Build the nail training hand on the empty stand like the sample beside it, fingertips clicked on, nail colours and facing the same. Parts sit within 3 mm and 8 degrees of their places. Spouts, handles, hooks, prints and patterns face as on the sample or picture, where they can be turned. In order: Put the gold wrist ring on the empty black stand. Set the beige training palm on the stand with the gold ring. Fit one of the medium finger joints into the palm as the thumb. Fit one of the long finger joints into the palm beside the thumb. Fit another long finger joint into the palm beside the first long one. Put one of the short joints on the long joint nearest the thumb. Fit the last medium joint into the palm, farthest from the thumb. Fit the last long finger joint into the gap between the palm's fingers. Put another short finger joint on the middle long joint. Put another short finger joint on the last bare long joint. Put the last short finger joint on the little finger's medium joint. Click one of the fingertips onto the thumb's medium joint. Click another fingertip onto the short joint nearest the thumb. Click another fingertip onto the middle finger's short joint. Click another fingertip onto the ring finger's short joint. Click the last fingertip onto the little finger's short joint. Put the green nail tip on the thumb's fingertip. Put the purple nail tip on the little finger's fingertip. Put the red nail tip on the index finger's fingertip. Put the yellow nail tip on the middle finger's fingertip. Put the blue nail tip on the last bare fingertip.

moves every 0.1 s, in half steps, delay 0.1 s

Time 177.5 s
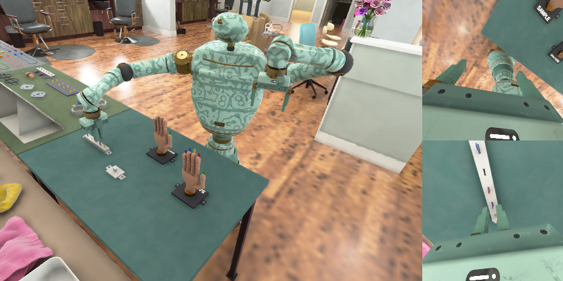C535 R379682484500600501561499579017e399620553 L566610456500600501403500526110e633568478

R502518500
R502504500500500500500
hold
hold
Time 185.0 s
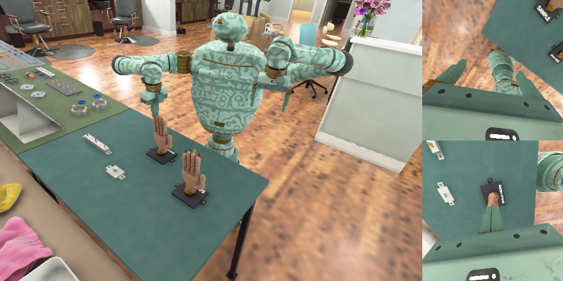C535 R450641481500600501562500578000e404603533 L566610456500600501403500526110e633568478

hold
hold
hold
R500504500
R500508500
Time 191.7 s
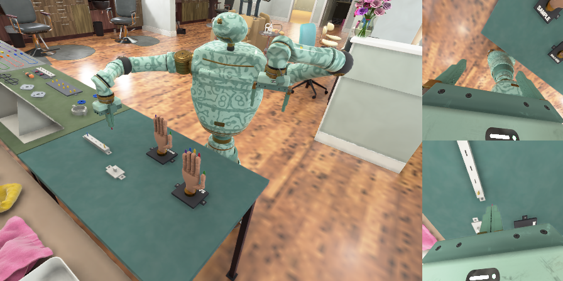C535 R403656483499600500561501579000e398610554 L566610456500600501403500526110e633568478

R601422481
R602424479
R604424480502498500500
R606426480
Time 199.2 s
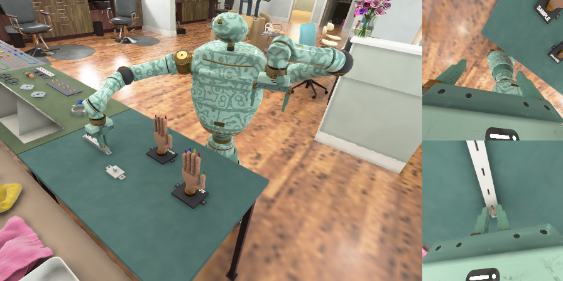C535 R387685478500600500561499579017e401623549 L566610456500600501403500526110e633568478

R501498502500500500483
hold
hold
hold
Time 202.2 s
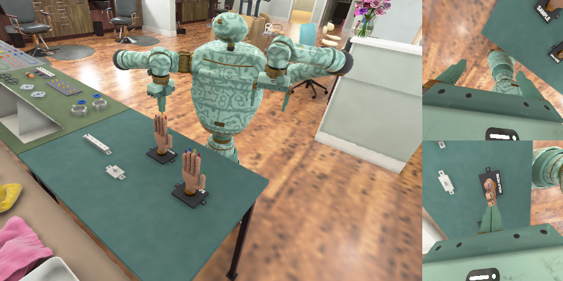C535 R459631475499600500561501579000e409594523 L566610456500600501403500526110e633568478

R501510502
R500508500
R497506497
R497506497
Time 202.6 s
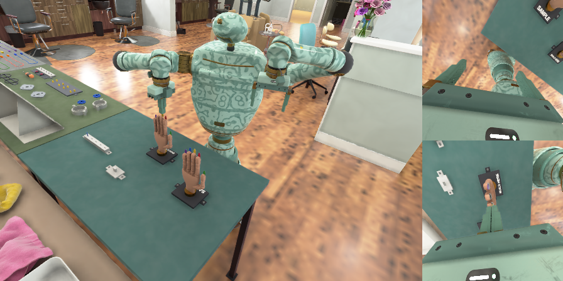C535 R459633475499600500561501580000e409595523 L566610456500600501403500526110e633568478

R498510500
R502512500
R502510500
R501510502
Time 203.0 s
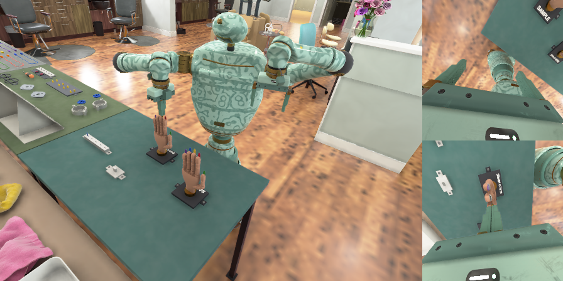C535 R459635474499600500561501579000e409597523 L566610456500600501403500526110e633568478

R500514502
R500516502
R500514502
R500500500
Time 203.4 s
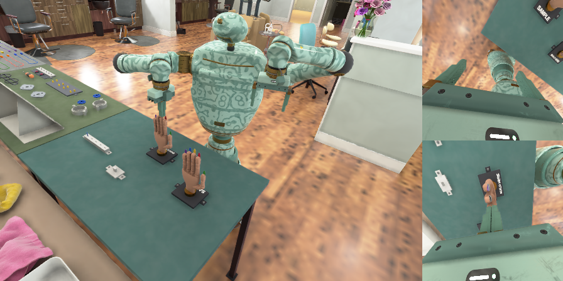C535 R459636475499600499561501579000e409598523 L566610456500600501403500526110e633568478

hold
hold
hold
hold
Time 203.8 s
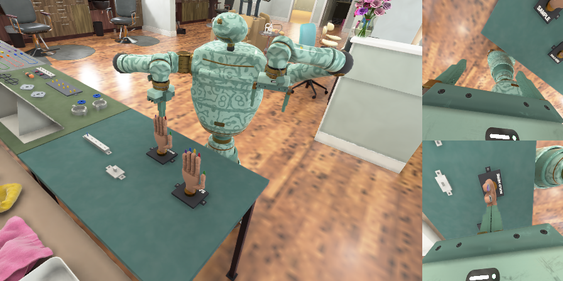C535 R459636474499600500561501579000e409597523 L566610456500600501403500526110e633568478

hold
R500500500500500500512
hold
hold
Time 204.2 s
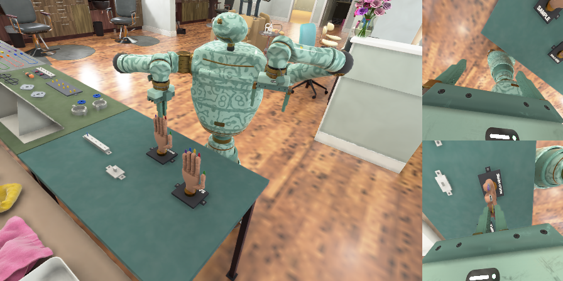C535 R459636474499600500561501579012e409598523 L566610456500600501403500526110e633568478

hold
R500496502
R494482509
R481470518
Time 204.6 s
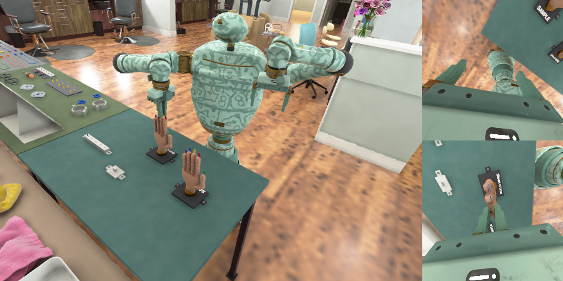C535 R459635475499600500561501579012e409597524 L566610456500600501403500526110e633568478

R450476537
R417494552500500500505
R394520546
R385544534502500499500
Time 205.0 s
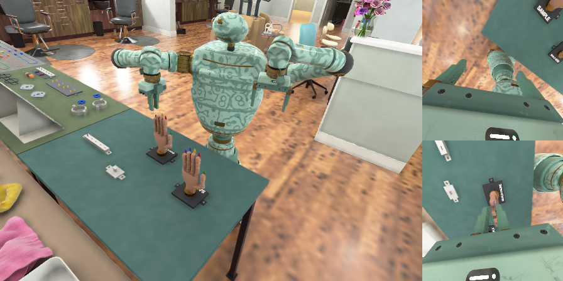C535 R443633483499600499561501579017e401598539 L566610456500600501403500526110e633568478

R385556525
R385560524
R385560524
R385560524
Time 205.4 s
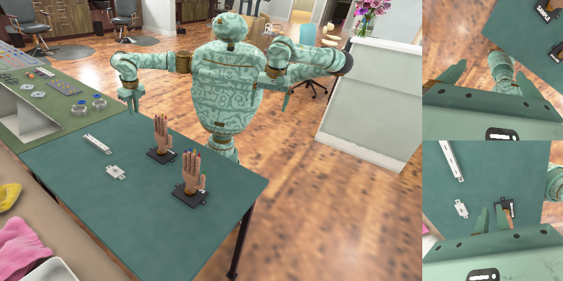C535 R419646489500600501561499579017e397605556 L566610456500600501403500526110e633568478

R383560523
R383560523
R383560523
R386560522
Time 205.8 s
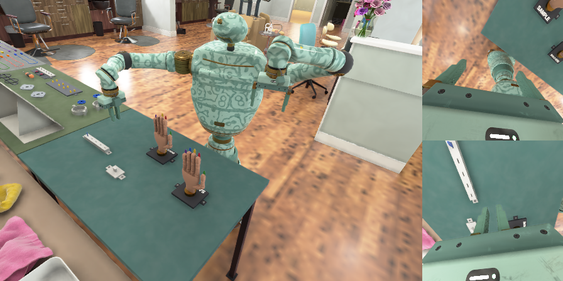C535 R395658494500600501561499579017e397608565 L566610456500600501403500526110e633568478

R383562523498500501500
R384562521
R386560522
R394556520
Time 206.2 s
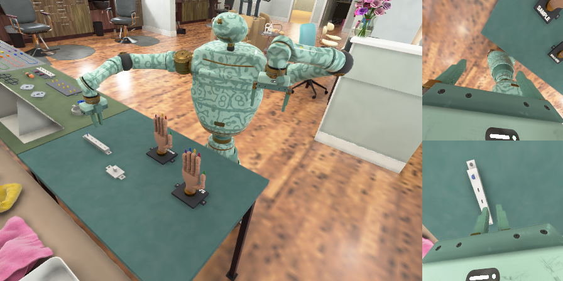C535 R371671498501600500561499579017e397611565 L566610456500600501403500526110e633568478

R416544517
R444530509
R472514504
hold
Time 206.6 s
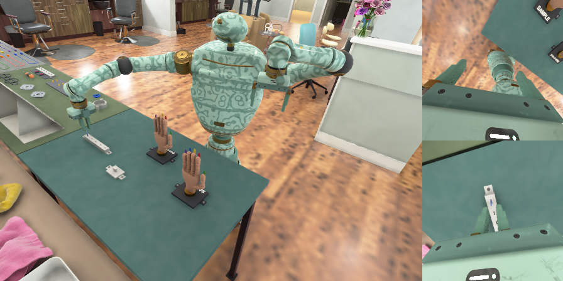C535 R358678501501600500561500579017e397614561 L566610456500600501403500526110e633568478

hold
R502500500500502500500
R500500500
hold
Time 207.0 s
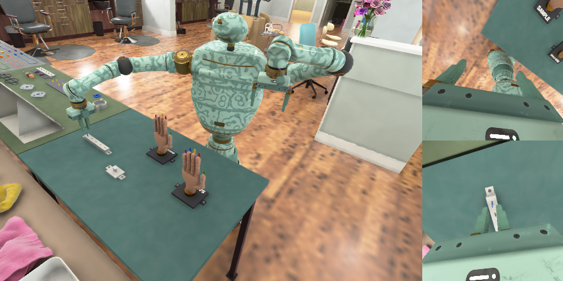C535 R358678501500600500562500579017e397614561 L566610456500600501403500526110e633568478

hold
R500512498
R500526498
R500532500
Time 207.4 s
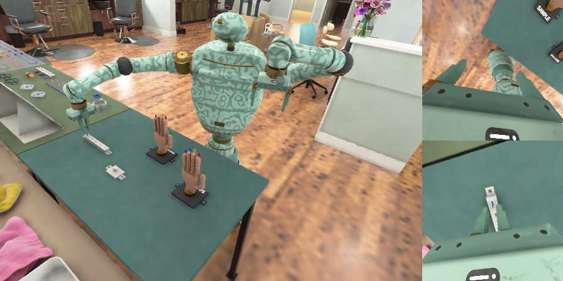C535 R358681501500600500562500579017e398615560 L566610456500600501403500526110e633568478

R500528500
R500516502
hold
hold
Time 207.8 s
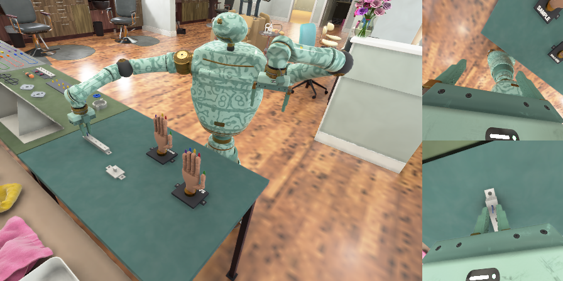C535 R358685501500600500562500579017e398616559 L566610456500600501403500526110e633568478

R502500500500500500483
hold
hold
hold
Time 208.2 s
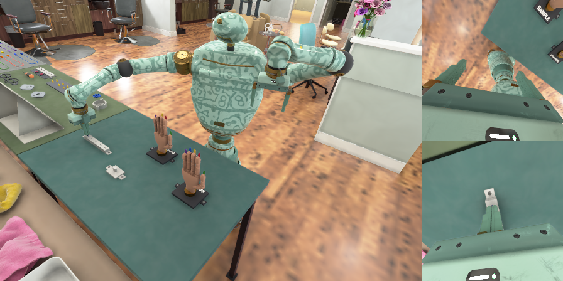C535 R358685501500600500562500579000e398616559 L566610456500600501403500526110e633568478

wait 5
R500500502
hold
hold
R500480500
R509460498
R542444490
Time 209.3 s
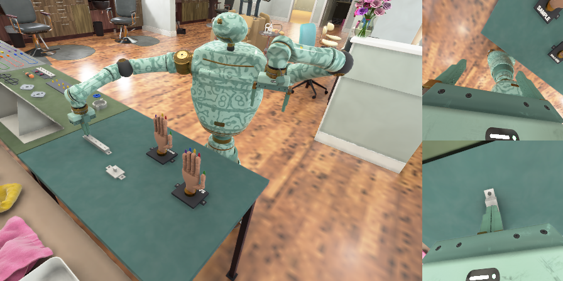C535 R358682501500600500562500579000e398615560 L566610456500600501403500526110e633568478

R578438482
R602436478
R611438476
R611438474
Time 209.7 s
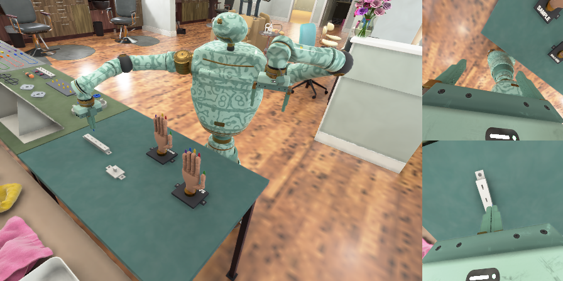C535 R374670497499600500561500579000e397610566 L566610456500600501403500526110e633568478

R611438476
R613440476
R613440474e500488467
R614438472502498499500
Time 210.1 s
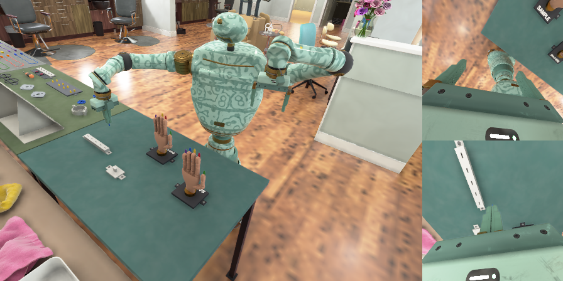C535 R397657492499600500562501579000e397608563 L566610456500600501403500526110e633568478

R613438474
R613438474
R613438474
R613440474500500500500
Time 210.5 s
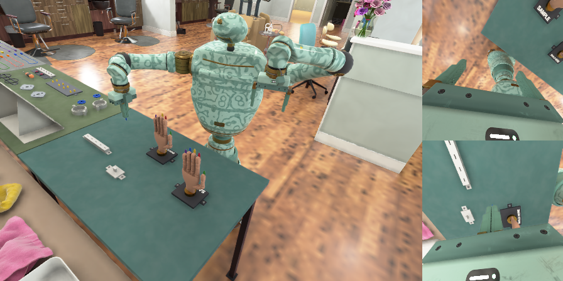C535 R421644486499600500561500579000e398605550 L566610456500600501403500526110e633568478

R613442474
R613448474
R611460476
R587476480
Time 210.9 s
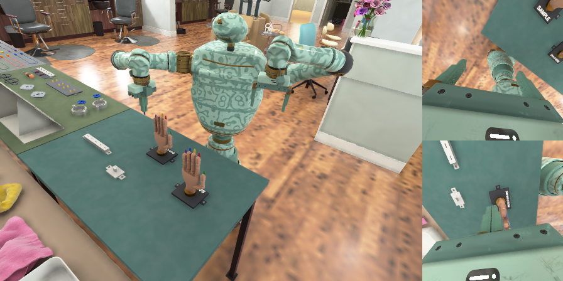C535 R444633480499600500561501579000e404596533 L566610456500600501403500526110e633568478

R559488488
R528496494500500498500
hold
R502500500
